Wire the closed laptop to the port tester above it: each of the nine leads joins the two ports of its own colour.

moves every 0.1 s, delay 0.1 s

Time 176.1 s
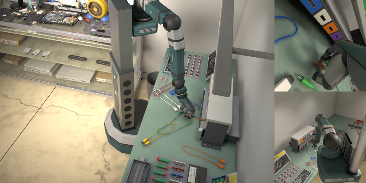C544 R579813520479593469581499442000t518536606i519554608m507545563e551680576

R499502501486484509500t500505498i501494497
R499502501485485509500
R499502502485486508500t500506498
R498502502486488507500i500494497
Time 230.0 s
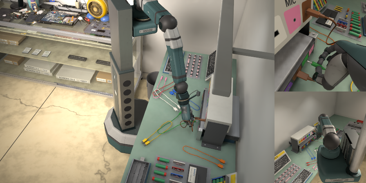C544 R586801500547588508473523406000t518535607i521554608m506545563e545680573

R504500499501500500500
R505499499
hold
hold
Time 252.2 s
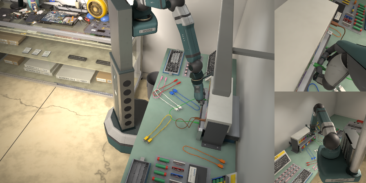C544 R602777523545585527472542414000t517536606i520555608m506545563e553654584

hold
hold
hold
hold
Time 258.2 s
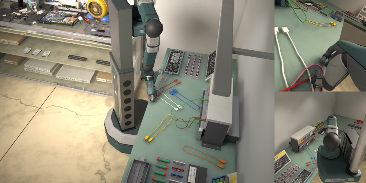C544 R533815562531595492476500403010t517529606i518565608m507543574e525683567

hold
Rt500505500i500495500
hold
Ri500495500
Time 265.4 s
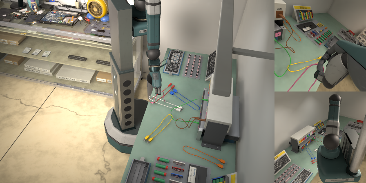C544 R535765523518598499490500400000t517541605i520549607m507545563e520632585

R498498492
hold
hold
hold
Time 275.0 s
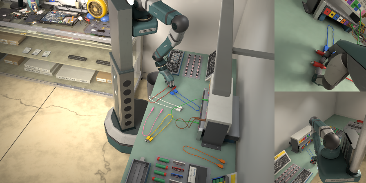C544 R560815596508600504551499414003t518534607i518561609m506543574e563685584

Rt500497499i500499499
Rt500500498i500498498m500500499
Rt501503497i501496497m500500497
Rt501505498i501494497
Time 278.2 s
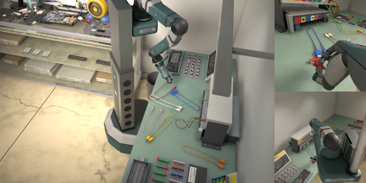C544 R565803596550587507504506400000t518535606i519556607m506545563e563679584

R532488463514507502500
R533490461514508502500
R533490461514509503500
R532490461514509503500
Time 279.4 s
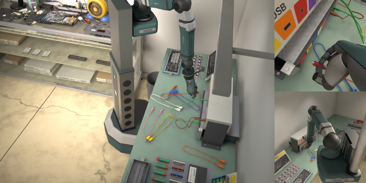C544 R600801560546583531476546415000t518535606i519556607m506545563e564660589

hold
hold
hold
R502501500502500501500
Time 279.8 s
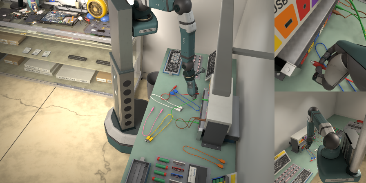C544 R600801560546583531476546414000t518535606i519556607m506545563e564661589

R505502500504501503500
R508503499505501503500
R510503498504500503500
R509502498503500502500
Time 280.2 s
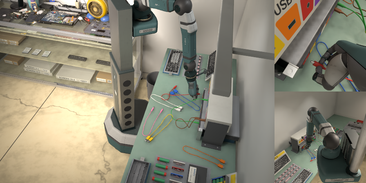C544 R603802560544583535473549417000t518535606i519556607m506545563e565662590

R506500498
R503500499
R503500499
R503499499
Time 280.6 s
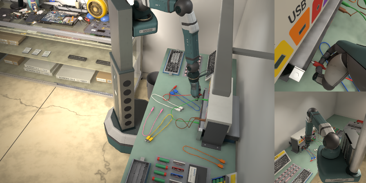C544 R605802560542583537473551418000t518535606i519556607m506545563e566663590

R502498499
R502497499
R502497499
R502497498
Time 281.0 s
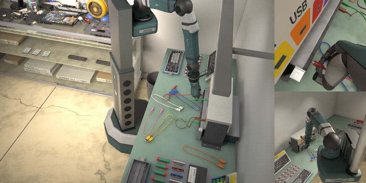C544 R605802560543583537473551418000t518536605i519556608m506545563e566663590

R503497498
hold
hold
hold
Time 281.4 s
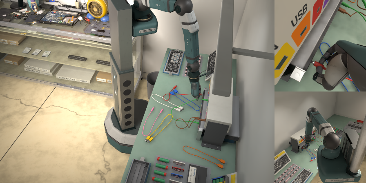C544 R605801560543583537473551418000t517536606i519556608m506545563e566662590

R502500498
hold
R502500498
R503500498
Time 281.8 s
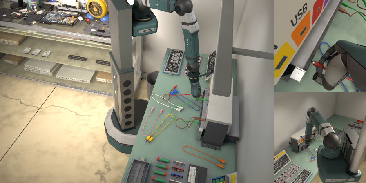C544 R605802560542583537473551418000t517536606i519556608m506545563e566663590

hold
R504499498
R504498498
R504497497
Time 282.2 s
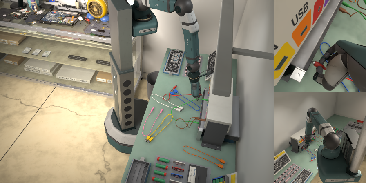C544 R605802560543583537473551418000t517536605i519556608m506545563e566663590

R504497497
R504497497
hold
hold
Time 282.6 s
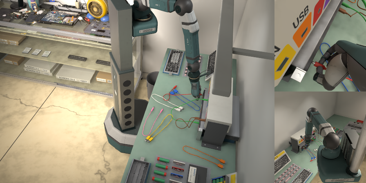C544 R606801559543583537473551418000t516536605i519556608m506545563e566663590

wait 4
R506498497t504515492i503485491
R508498497t505522486i505479485
R509499497
R508499497t505522485i505478484
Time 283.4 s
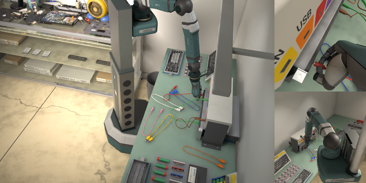C544 R607801559543582537473551418000t517537606i519556607m506545563e566663590

R508499497500499500500
R508499496
hold
hold
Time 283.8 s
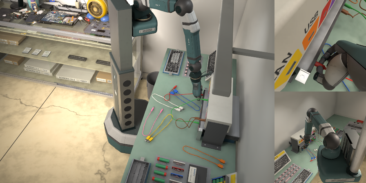C544 R608801559542582538473551419000t517537605i519556607m506545563e567663591

R506498496t503517490i504483489
R505498497t501506497i501493497
R503499498t500499500i500501500
R500499499500501500500t501496501i500503500
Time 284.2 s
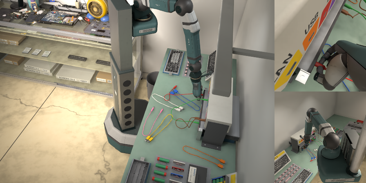C544 R608801559542582537473551418000t516536606i518558608m506545563e567663591

R498499499500501500500t501495501i500504499
R495498500t501491501i499508499m500499505
R492494499500501500500t501495500m500498507
R489490498500502500500i499504501m500498508
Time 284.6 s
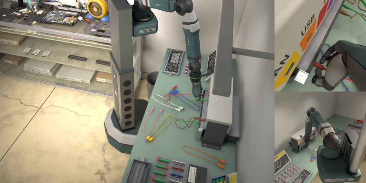C544 R606799558543582537471551419012t517528606i517566607m506544569e566661590

R487484497500503500500m500500506
R484480498m500500504
R480479502497496500500
R475483508494489501500
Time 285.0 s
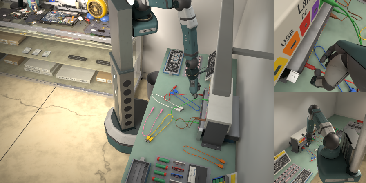C544 R599792558543583535471550418011t517528606i517566608m506543573e561653590

R472494515491480502500m500500501
R473505519488474503500
R474511521486471504500
R475512522486471505500
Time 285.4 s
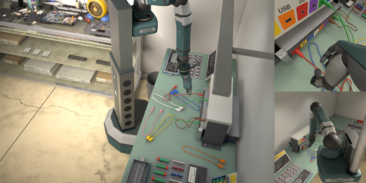C544 R587793565528590533501534406011t518528606i517566608m506543574e558650589

R475513522485471506500
R475513522485472507500
R475513522485472508500
R475514523484473508500
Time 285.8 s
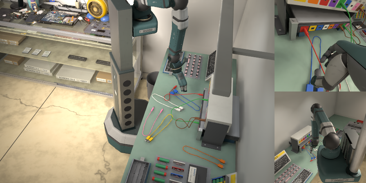C544 R575798573507598519539515409011t518528606i517566608m506543574e558655587

R475514523483473509500
R476513522483474509500
R480511519486479508500
R484509515489484507500
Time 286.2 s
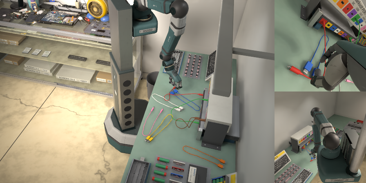C544 R564804582492600495568501427011t518528606i517566608m506543574e560665584

R491505508494491504500
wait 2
R500500500500500500500
hold
R502501501
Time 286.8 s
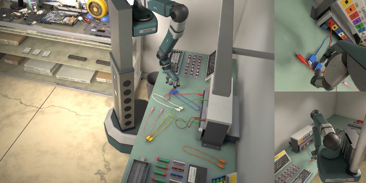C544 R562805583489599488574500433011t518528606i517566608m506543574e560669584

R509507507502500498500
R516514513503499497500
R516518513503499497500
R511519510502500498500
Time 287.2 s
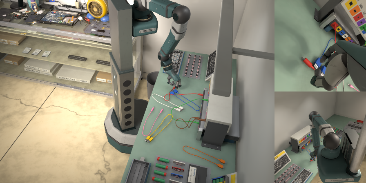C544 R567811588493599492574500433011t518528606i517566608m506543574e565674586

R505515506502500499500
R502510502
R501505500
hold
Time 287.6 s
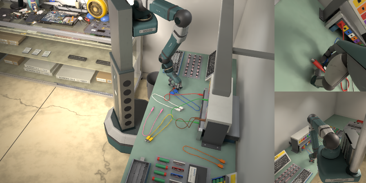C544 R568815589493600493574500433011t518528606i517566608m506543574e567679587

hold
Ri500499499
hold
Rt500505500i501495500
hold
Ri500495500
Ri500495500
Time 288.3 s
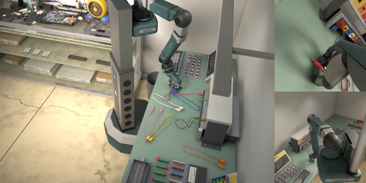C544 R568815589493600493574500433004t518533606i518561608m506543574e567679587

Rt500501500i500495500
Rt500502500i501495500
Rt500503500i500499500
Rt500500499i500498499
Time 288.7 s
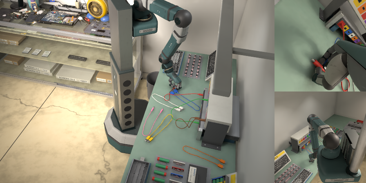C544 R568815589493600493574500433001t517534607i518558608m506543574e567679587

Rt501502497i501496497m500500497
Rt501505497i501494496
Ri501495497m500500497
Rt500506498i501494498m500500497
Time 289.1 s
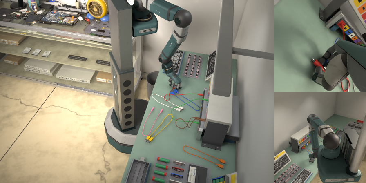C544 R568815589493600493574500433000t518534606i519556607m506543571e567679587

Rm500500497
Rm500500497
Ri501494497m500500497
R501500502501502498500
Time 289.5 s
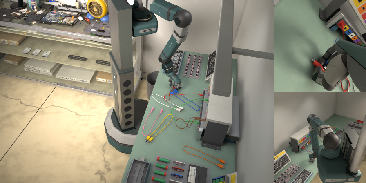C544 R568815589493600493574500433000t518535606i519556608m507543567e567679587

R503501505504507495500m500500497
R504501507506512493500
R504501507508515490500
R503501507508518489500m500501498
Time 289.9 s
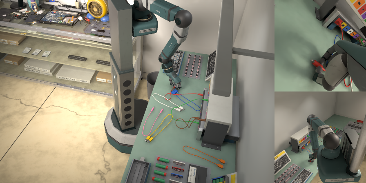C544 R570815592503600502563499422000t517535606i519556608m507543565e568680588

R502501506508519488500
R502501505507519487500
R502501504507518486500
R501501504506518485500
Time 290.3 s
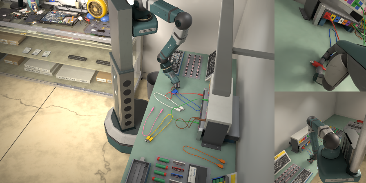C544 R572815594523597510540500408000t517535606i519556608m507544563e568684588

R500502503505517484500
R500502503504516483500
R500502503503516482500
R500502503502514483500
